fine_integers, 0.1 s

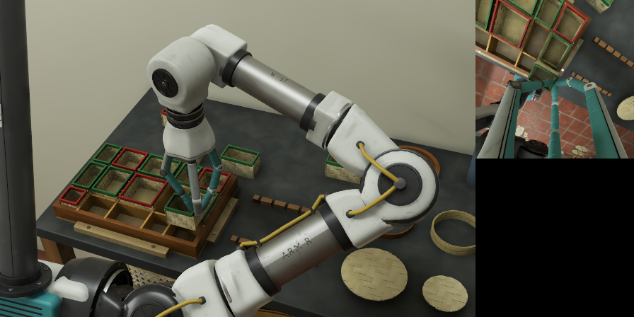R 384 -166 99, 1 -1 -100, -10 -99 0, 0, tips 0 -8 199, 4 3 199, -4 3 199. Base. Camera -355 -498 920, 71 24 -66, 29 -96 -4
38354,-16634,9949,31323,-1607,125,0,0,-782,19882,430,319,19871,-392,304,19884,0,0,0

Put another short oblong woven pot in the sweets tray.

37672,-16310,9214,31378,-1607,-4,797,0,521,19421,-1136,-720,19131,1100,-677,19110,-5,5,2
